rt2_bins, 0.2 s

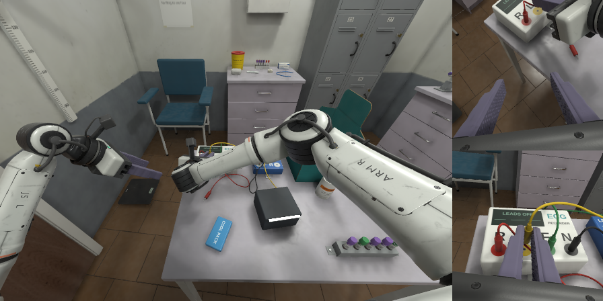R 661 -90 104, 80 -37 -47, -42 -91 0, 11. L 576 120 163, 34 -48 -81, -82 -57 0, 70. Base. Camera 152 -22 558, 74 -20 -65, -26 -96 0

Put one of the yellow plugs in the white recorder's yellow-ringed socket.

0 137 124 127 127 126 128 255 128 128 128 128 128 128 116 128 128 128
